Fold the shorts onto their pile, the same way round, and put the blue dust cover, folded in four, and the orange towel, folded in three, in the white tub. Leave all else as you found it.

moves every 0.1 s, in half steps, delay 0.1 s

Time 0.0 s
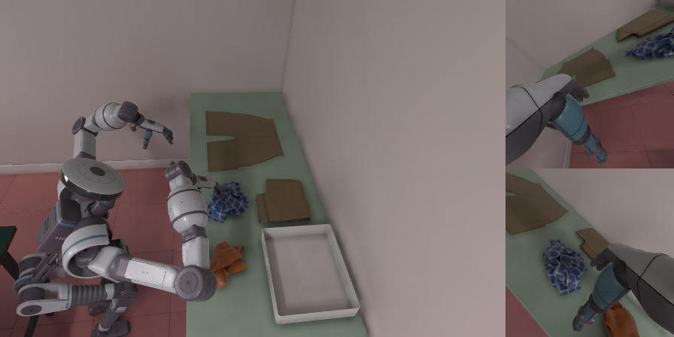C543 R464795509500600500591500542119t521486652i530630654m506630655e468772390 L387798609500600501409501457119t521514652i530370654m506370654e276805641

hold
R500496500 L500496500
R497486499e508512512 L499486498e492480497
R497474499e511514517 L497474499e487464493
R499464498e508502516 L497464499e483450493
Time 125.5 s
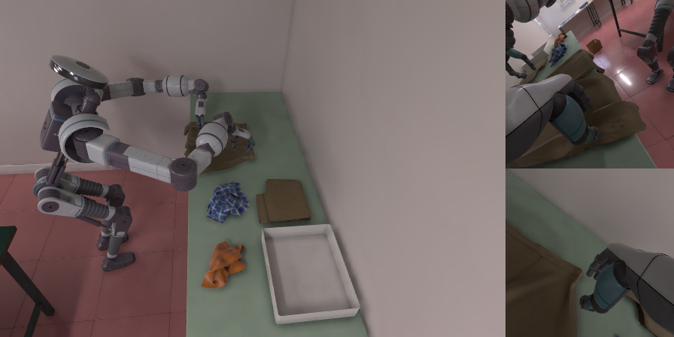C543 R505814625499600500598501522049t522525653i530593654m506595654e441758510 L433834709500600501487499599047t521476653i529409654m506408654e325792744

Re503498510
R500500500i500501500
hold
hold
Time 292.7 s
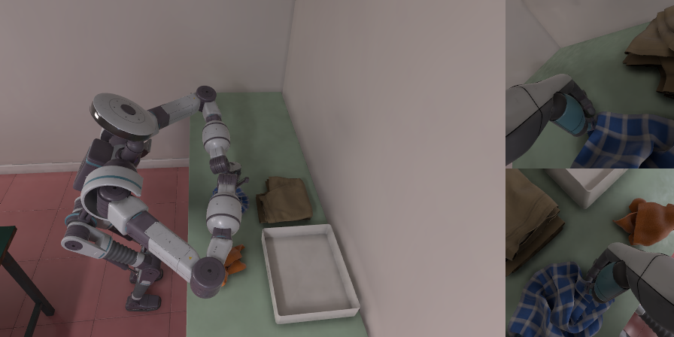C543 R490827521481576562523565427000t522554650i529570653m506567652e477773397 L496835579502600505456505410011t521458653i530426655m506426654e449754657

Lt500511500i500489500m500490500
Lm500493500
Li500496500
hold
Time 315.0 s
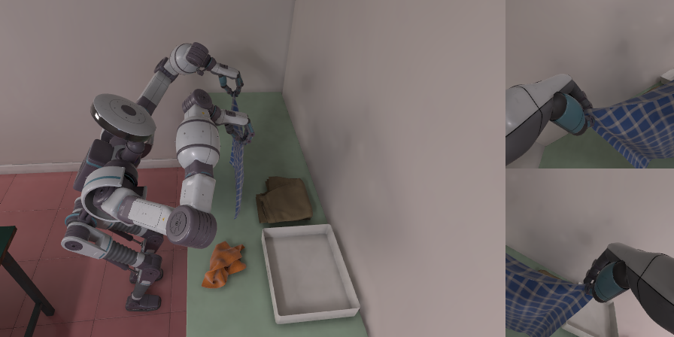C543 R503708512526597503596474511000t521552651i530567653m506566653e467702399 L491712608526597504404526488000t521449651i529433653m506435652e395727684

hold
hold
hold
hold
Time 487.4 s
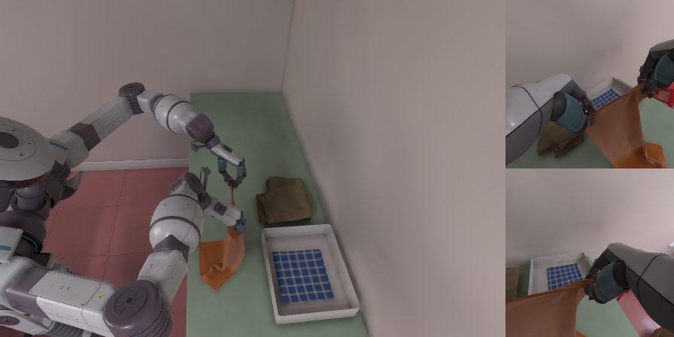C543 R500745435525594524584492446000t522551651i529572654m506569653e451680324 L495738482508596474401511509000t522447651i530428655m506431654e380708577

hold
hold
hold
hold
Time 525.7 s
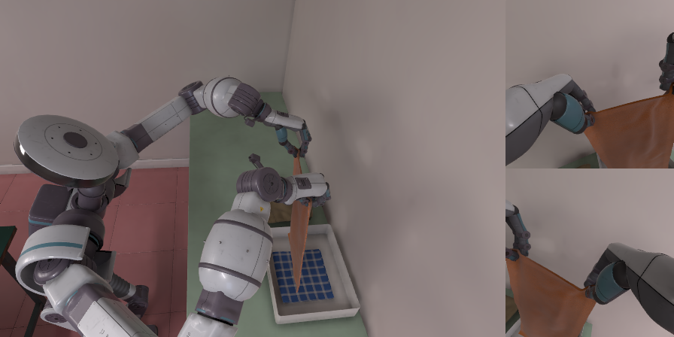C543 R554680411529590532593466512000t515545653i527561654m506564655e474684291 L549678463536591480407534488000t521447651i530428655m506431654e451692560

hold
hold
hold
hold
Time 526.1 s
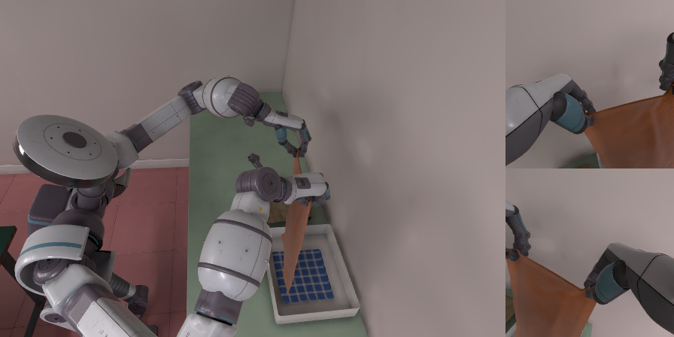C543 R554680411529590532593466512000t515545653i527561654m506564655e474683291 L549678463536591480407534488000t521447651i530428655m506431654e451692560

hold
hold
hold
hold
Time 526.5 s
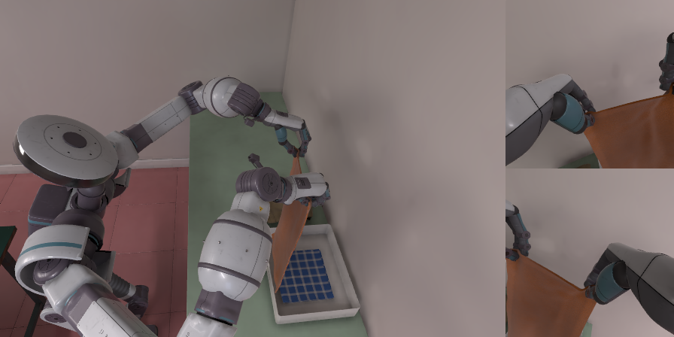C543 R554680411529590532593466512000t515545653i527561654m506564655e474683291 L549678463536591480407534488000t521447651i530428655m506431654e451692560

hold
hold
hold
hold
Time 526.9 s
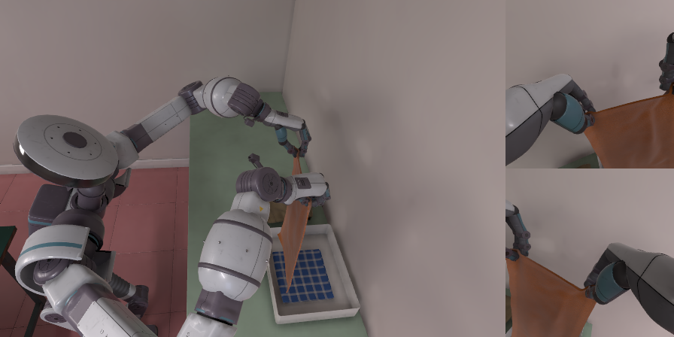C543 R554680411529590532593466512000t515545653i527561654m506564655e474683291 L549678463536591480407534488000t521447651i530428655m506431654e451692560

hold
hold
hold
hold
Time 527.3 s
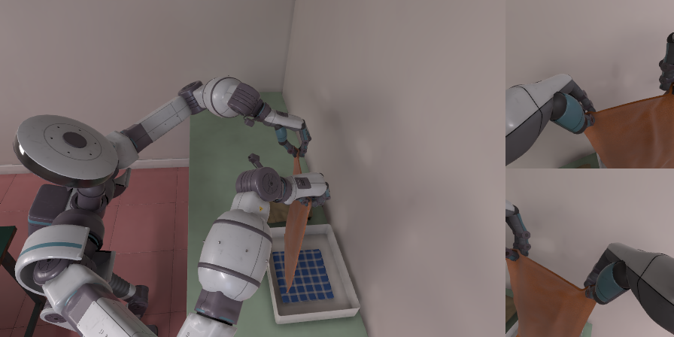C543 R554680411529590532593466512000t515545653i527561654m506564655e474683291 L549678463536591480407534488000t521447651i530428655m506431654e451692560

hold
hold
hold
hold
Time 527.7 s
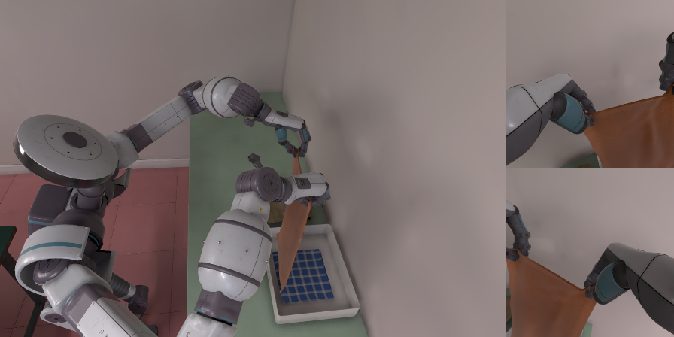C543 R554680411529590532593466512000t515545653i527561654m506564655e474683291 L549678463536591480407534488000t521447651i530428655m506431654e451692560

hold
hold
hold
hold
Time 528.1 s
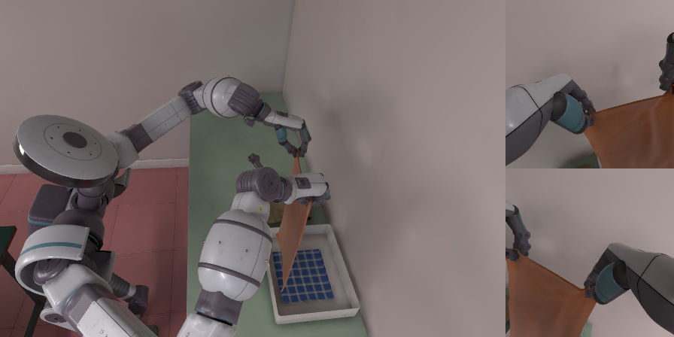C543 R554680411529590532593466512000t515545653i527561654m506564655e474683291 L549678463536591480407534488000t521447651i530428655m506431654e451692560

hold
hold
hold
hold
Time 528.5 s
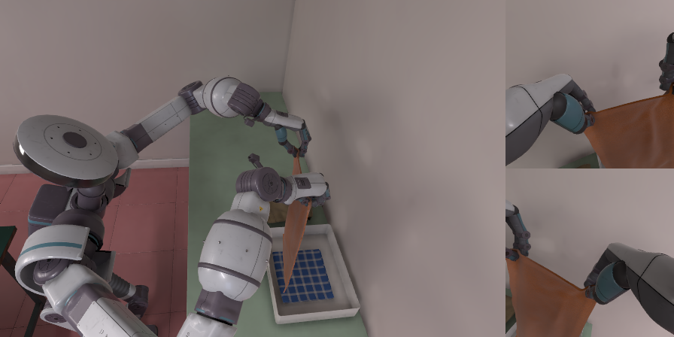C543 R554680411529590532593466512000t515545653i527561654m506564655e474683291 L549678463536591480407534488000t521447651i530428655m506431654e451692560

hold
hold
hold
hold
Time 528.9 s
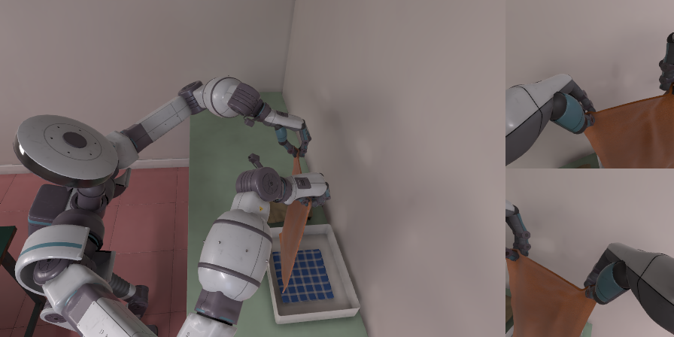C543 R554680411529590532593466512000t515545653i527561654m506564655e474683291 L549678463536591480407534488000t521447651i530428655m506431654e451692560

hold
hold
hold
hold
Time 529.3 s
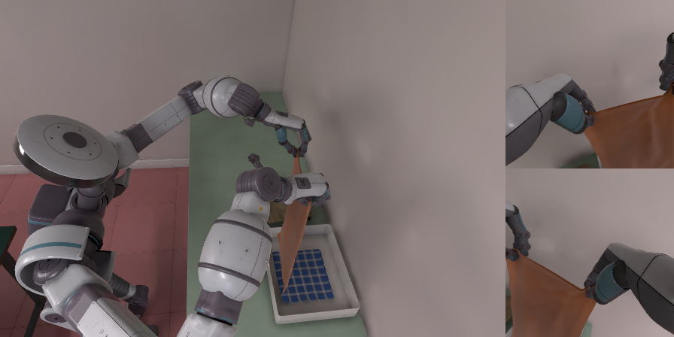C543 R554680411529590532593466512000t515545653i527561654m506564655e474683291 L549678463536591480407534488000t521447651i530428655m506431654e451692560

hold
hold
hold
hold
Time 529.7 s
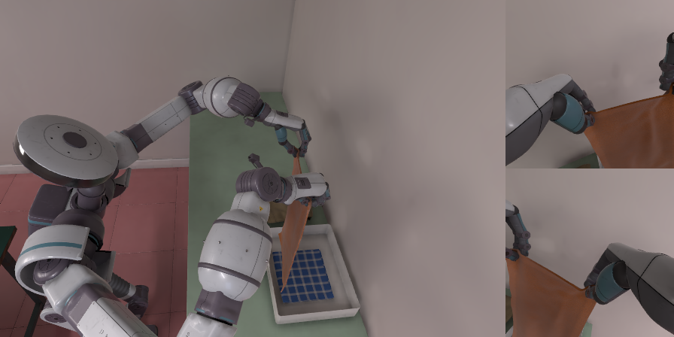C543 R554680411529590532593466512000t515545653i527561654m506564655e474683291 L549678463536591480407534488000t521447651i530428655m506431654e451692560

hold
hold
hold
hold
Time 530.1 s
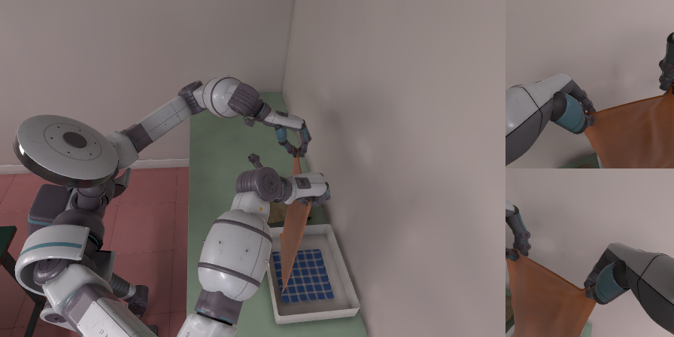C543 R554680411529590532593466512000t515545653i527561654m506564655e474683291 L549678463536591480407534488000t521447651i530428655m506431654e451692560

hold
hold
R502504499 L500504500
R504510500 L500510500
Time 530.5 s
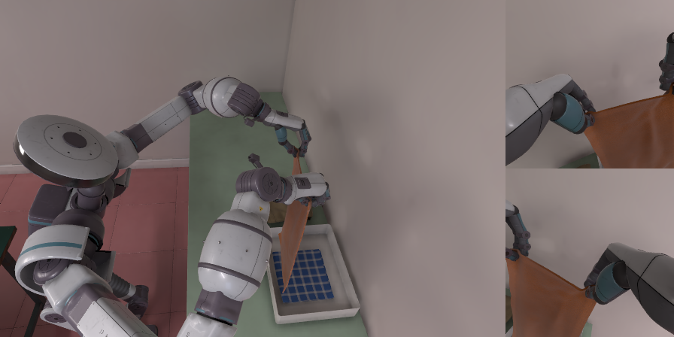C543 R554680411529590532593466512000t515545653i527561654m506564655e474683291 L549678463536591480407534488000t521447651i530428655m506431654e451692560

R506516499 L500516500
R507518501499500503500 L502520499499500503500
R509522500 L502522499
R509524500 L502524499
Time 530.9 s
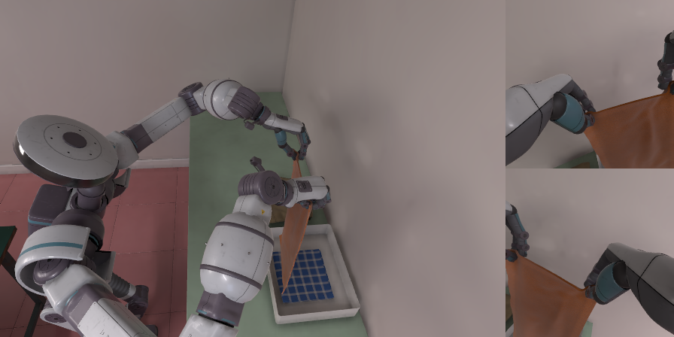C543 R555683411528591531594467512000t515545653i527561654m506564655e474685290 L549682463535591480406533488000t521447651i530428655m506431654e451693560

R509526500 L502526499501500502500
R509526500501500502500 L501526497
R509526500499500503500 L501526497
R509526500 L502526499499500503500
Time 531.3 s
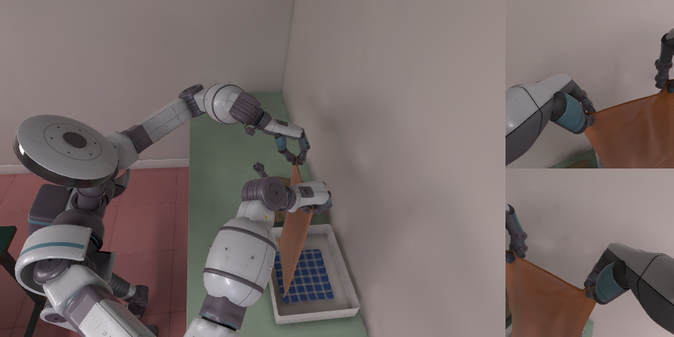C543 R557689411527591531594468512000t515545653i527561654m506564655e475688290 L549687463534592480406532488000t521447651i530428655m506431654e451696560

R509526500499500503500e499502498 L501526502
R509526500e500502500 L501526502499500503500
R507524501499500503500 L503526501500500504500
R507528501500500504500 L504526500500500504500
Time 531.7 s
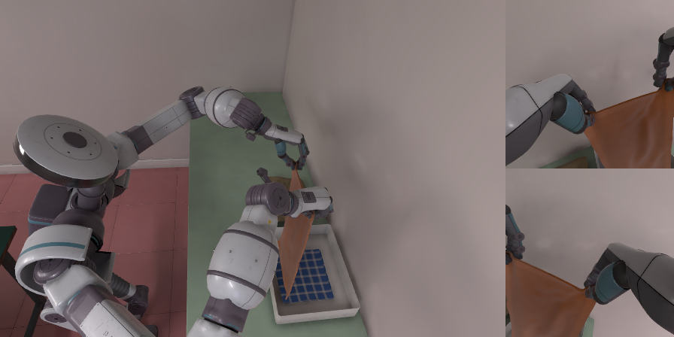C543 R559695411526592531595470512000t515545653i527561654m506564655e475689290 L549693463532592479405530488000t521447651i530428655m506431654e451699561

R509528500 L506528499500500504500e499506503
R509528500499500503500 L507528501
R507526501500500504500 L505524502499500503500
R508522503500500504500 L505522502500500504500
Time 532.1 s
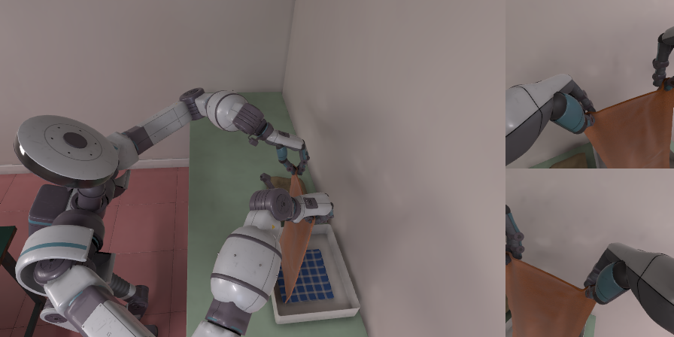C543 R561701411523592531595472512000t515545653i527561654m506564655e476692290 L551699463530593480405528488000t521447651i530429655m506431654e451701561

R513522503500500504500 L510522502500500504500
R516522501498500505500 L516522501498500505500
R521520501498500505500 L521520503498500505500
R524516504500500504500 L524516504500500504500
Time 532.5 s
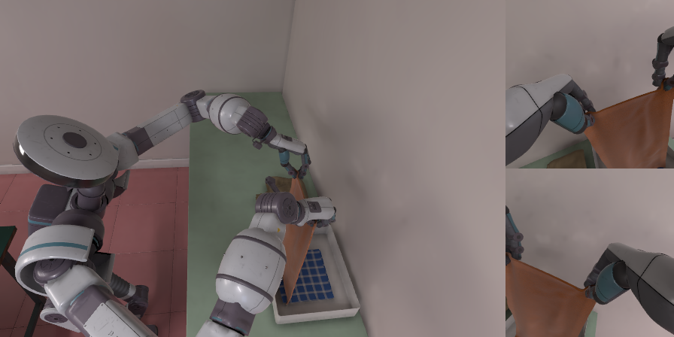C543 R564706411519593530596476512000t515545653i527561654m506564655e477694292 L553704463526594479404524488000t521447651i530429655m506431654e452703561

R524512504500500504500e509494513 L524512504500500504500
R523508502498500505500e509494513 L526508503498500505500
R523504502e509496513 L527506504
R522508504500500504500 L527508504500500504500
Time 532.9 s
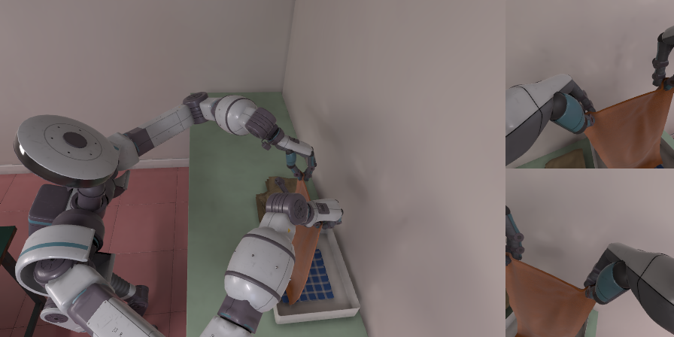C543 R569708412516594530597480513000t516545653i527561654m506564655e479693294 L559706464522595478403520488000t521447651i530429655m506431654e454704559

R524508504500502504500 L527508504500500504500
R523510502500502504500 L527508504500500504500
R521512503499500503500 L526512503
R520512504499500503500 L523512502499500503500
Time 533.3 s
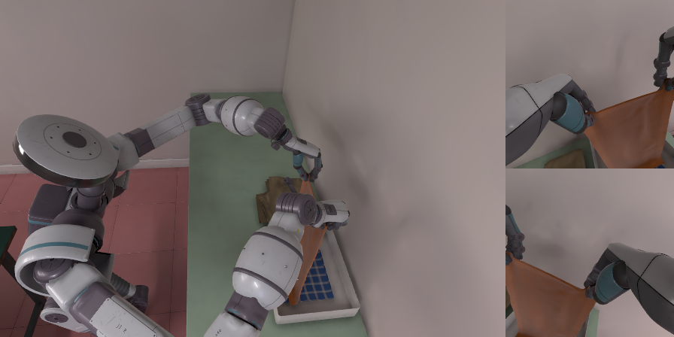C543 R574710413513595530598483512000t516545653i527561654m506564655e482694298 L564708465519596478402517488000t521447651i530429655m506431654e457704556

R519512502 L524512504
R519514502499500503500 L524512504e509496491
R517516503 L522516504501500502500
R517516503 L521516503499500503500
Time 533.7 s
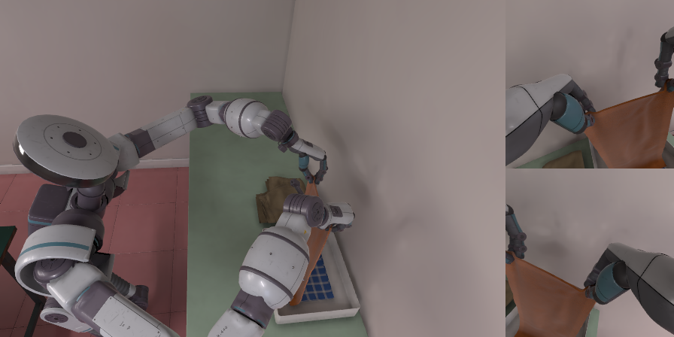C543 R578713413511595529598485512000t516545653i527561654m506564655e484695300 L570711465518596478402515488000t521447651i530429655m506431654e459705554

R519514502500500500500 L523516502
R517516503 L521516503
R517516503 L521516503
R516516501 L520516504
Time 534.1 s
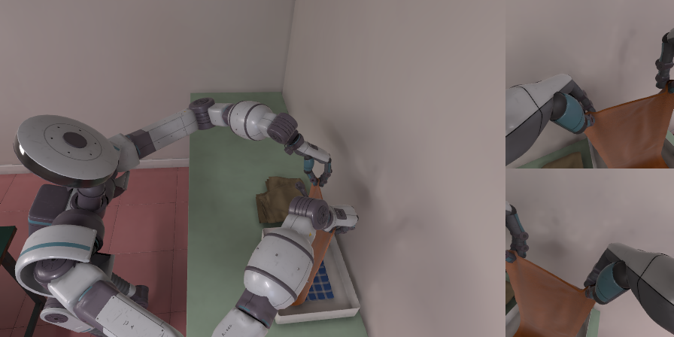C543 R582717414510595529598485512000t516545653i527561654m506564655e485697302 L574715466516596477402514488000t521447651i530429655m506431654e461706552

R516516501 L521516503
R517518503e507500510 L521516503
R517518503 L521518503
R517518503 L520520504
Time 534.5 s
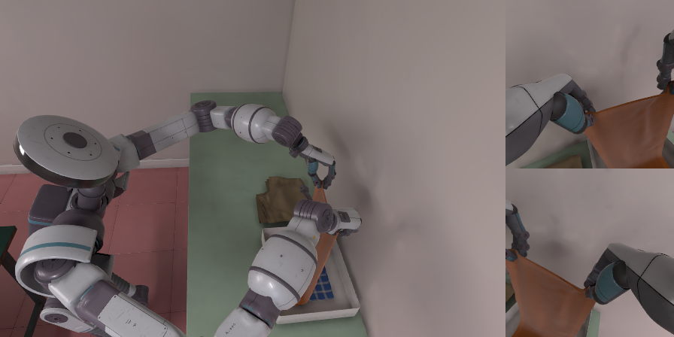C543 R585721414510595529598485512000t516545653i527561654m506564655e487698304 L579719466516596477402514488000t521447651i530429655m506431654e463708550

R517518503 L520516504
R517518503 L520518504
R516518501 L520518504e505502493
R516518501 L519520502501498497500
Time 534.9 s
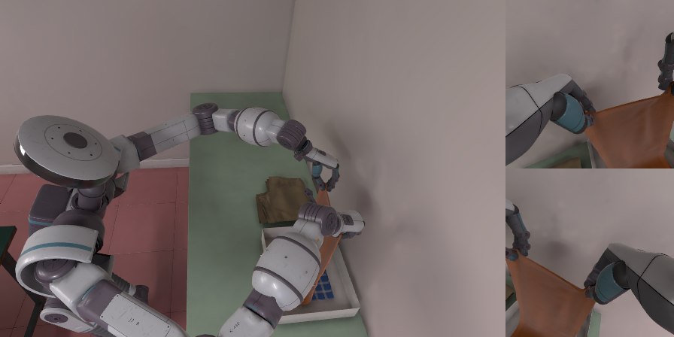C543 R589724415510595529598486512000t516545653i527561654m506564655e488700305 L583723467516596477402514488000t521447651i530429655m506431654e464710549

R517518503 L519518502
R519522502501500497500 L519522502501500497500
R519520502 L519520502
R517520503501500497500 L517520503501500497500
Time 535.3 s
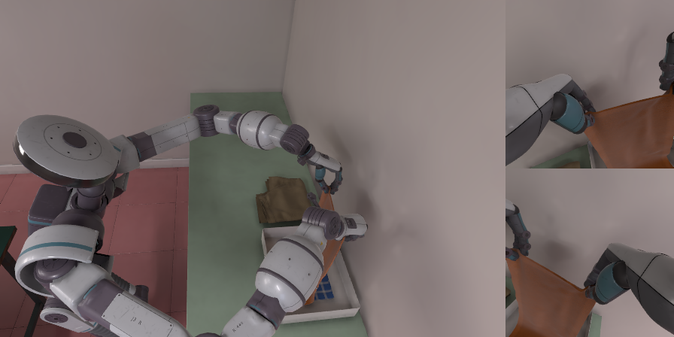C543 R593729415511595529598484512000t516545653i527561654m506564655e489702307 L588727467518596478402515488000t521447651i530429655m506431654e465712547

R515518504 L514518502500500496500
R514516502501500497500 L513516503
R512512501 L511512504
R509510500 L507508501
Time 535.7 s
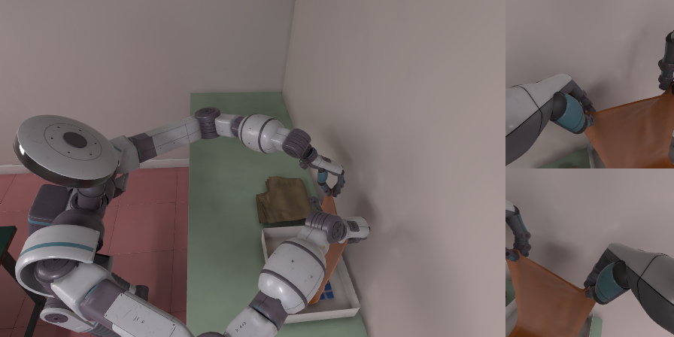C543 R596733415513595530598483512000t516545653i527561654m506564655e490704308 L591731468520596478402517488000t521447651i530429655m506431654e466714546

L504504498
hold
hold
hold
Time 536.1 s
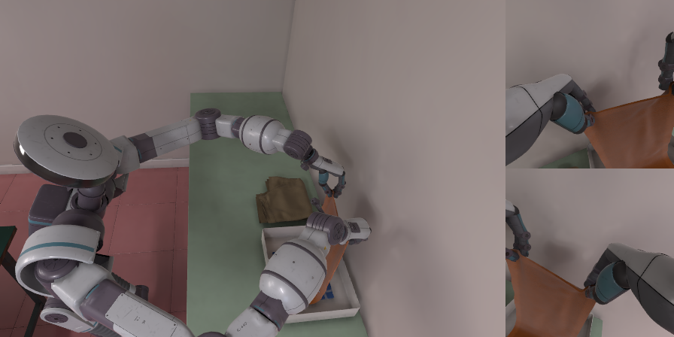C543 R597734415513595530598483512000t516545653i527561654m506564655e490705309 L592732468520596478402517488000t521447651i530429655m506431654e466715546

hold
hold
hold
R500500500
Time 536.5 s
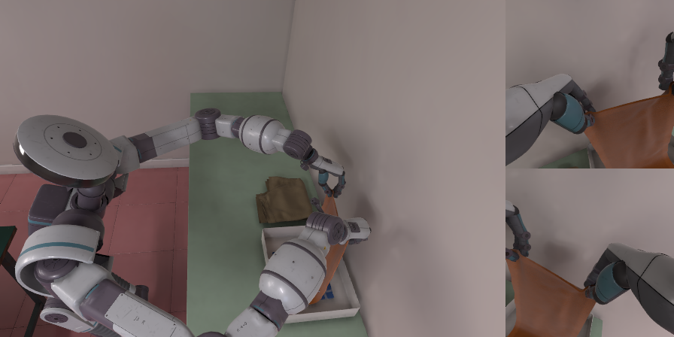C543 R597733415513595530598483512000t516545653i527561654m506564655e490705309 L592732468520596478402517488000t521447651i530429655m506431654e466715546

hold
hold
hold
hold
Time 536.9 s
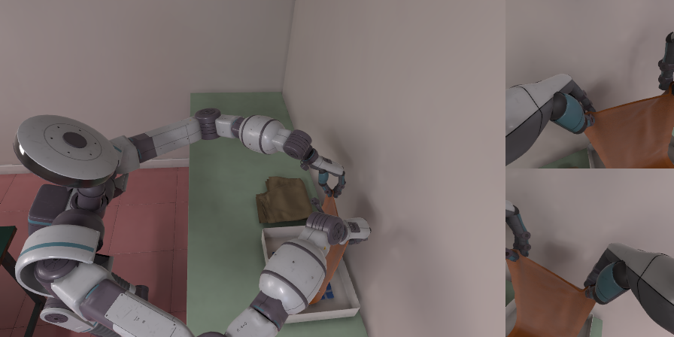C543 R597733415513595530598483512000t516545653i527561654m506564655e490705309 L592732468520596478402517488000t521447651i530429655m506431654e466715546

hold
hold
hold
hold
hold
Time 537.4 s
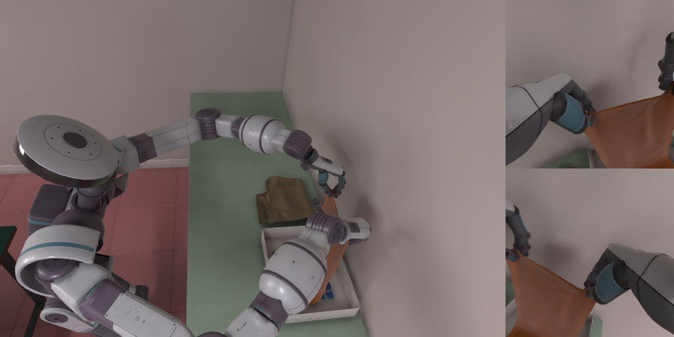C543 R597734416513595530598483512000t516545653i527561654m506564655e490705309 L592732468520596478402517488000t521447651i530429655m506431654e466715546

R504504500499500498500 L504504503499500498500
R509508500 L508508503
R513514503501500497500 L513516503501500497500
R517518503500500496500 L517518503502500495500
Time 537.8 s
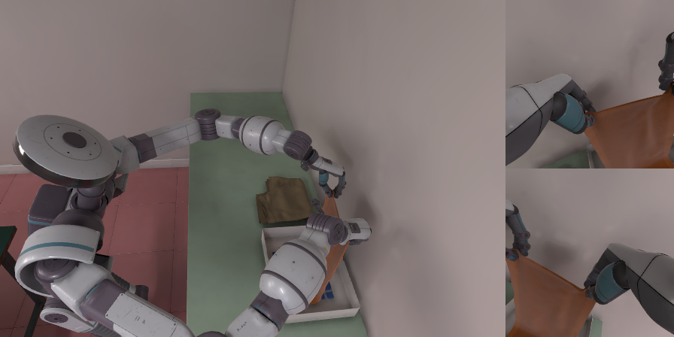C543 R598735416514595530598482513000t516545653i527561654m506564655e491706309 L593733468521595478402518488000t521447651i530429655m506431654e466716546

R519524502499502494500e502508504 L519524502501500493500e500508500
R517526503501502493500e501508502 L519526502499500494500
R514526502501500493500 L514526502501500493500
R512530501500500491500 L512528501500500491500
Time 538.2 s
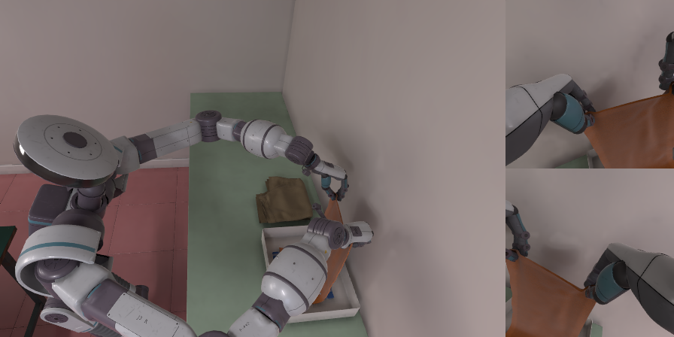C543 R602740416518594530597477512000t516545653i527561654m506564655e491707310 L597738469525594479403523488000t521447651i530429655m506431654e467717545

R510530502502500490500 L509530500501500488500
R505532502503500487500 L505532502501500488500
R497528499502500486500 L496530500503500487500
R487526497502500486500 L488526499502500486500
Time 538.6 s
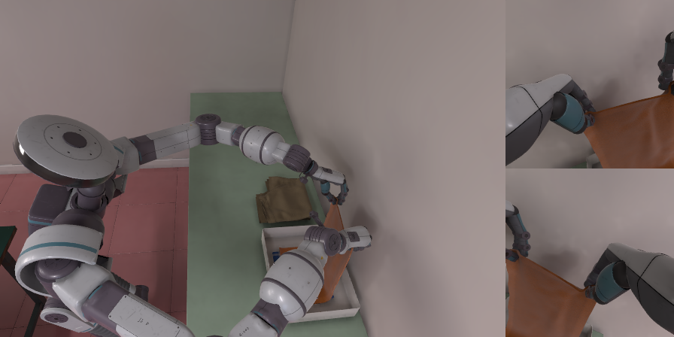C543 R604746416526592530594469512000t516545653i527561654m506564655e491712309 L599745469532592479405530488000t521447651i530429655m506431654e466723546

R479524497503500487500 L478524496500500487500
R474526497503500487500 L471524496501500488500
R473524496502500490500e486520476 L472524498502500490500
R476524496502500495500 L476524496501500493500e481516516
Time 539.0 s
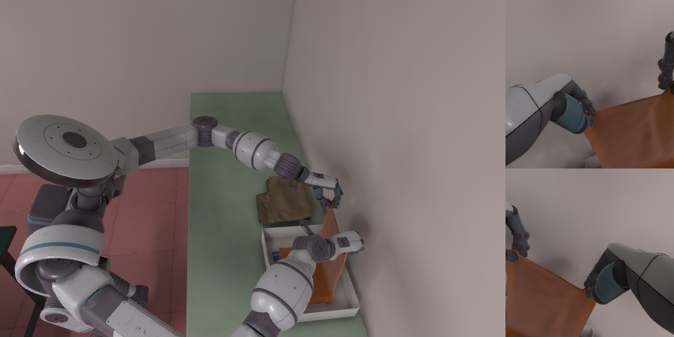C543 R600751416535588532591460511000t516545653i527561654m505564655e488719304 L595749469541589481409540488000t521447651i530428655m506431654e461729550

R479524497500500496500 L478526496500500496500
R478522496500500496500 L479522497500500496500
R476528496500500496500 L476528496501502497500
R477524498502500495500 L476522496500500496500
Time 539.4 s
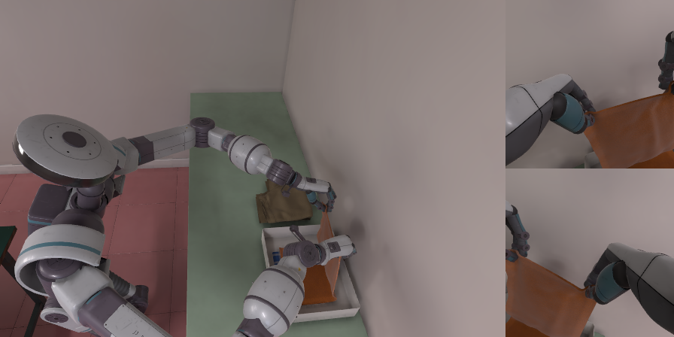C543 R595757415538587532590457511000t516545653i527561654m505564655e485722300 L590755468545588481411543489000t521447651i530428655m506431654e457733553

R476522496502500495500 L476520496500500496500
R476522496500500496500 L474526497500500496500
R477522498500500496500 L477522498500500496500
R477524498 L476524496
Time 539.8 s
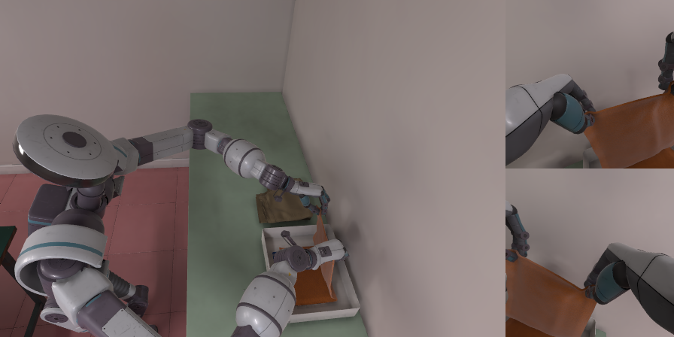C543 R590761415541585532588453511000t516545653i527561654m505564655e482727297 L585760467548586481412547489000t521447651i530428655m506431654e454738556

R478526496 L479524497e487510511
R478522496e489510487 L478524496502500499500e487510511
R478524496501500497500e489510487 L477524498501500497500e487512509
R477522498 L476520496
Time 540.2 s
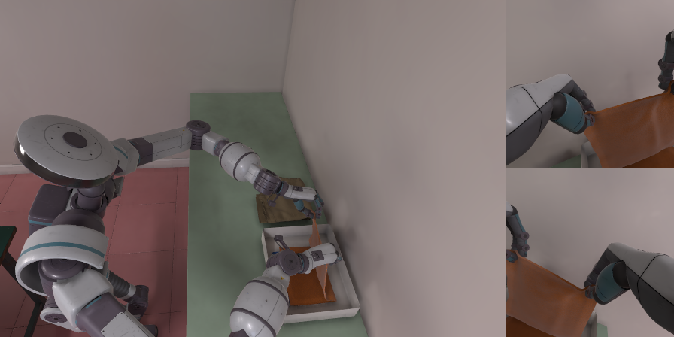C543 R585766414542585533587452510000t516545653i527561654m505564655e480731294 L580765466549585482413548489000t521447651i530428655m506431654e451741558

R477524498 L476522496
R479520497 L478522496
R478524496 L479524497
R478526496499500498500 L477524498501500497500
